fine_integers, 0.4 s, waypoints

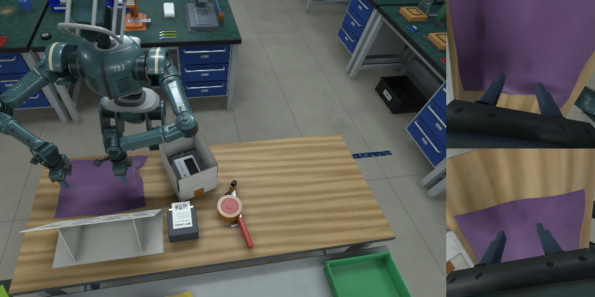R 450 -175 64, -2 -2 -100, -99 -16 2, 58. L 414 70 65, 0 0 -100, -99 -16 0, 58. Base. Camera 1103 461 1167, -61 4 -79, -1 100 5
45022,-17477,6411,23776,-20174,-16,5818,41385,7022,6518,23923,-20302,-23,5829,0,0,0

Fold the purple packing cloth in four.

45055,-17961,1432,23778,-20174,-17,5818,41326,7644,1433,23968,-20241,-30,5829,-3,12,0
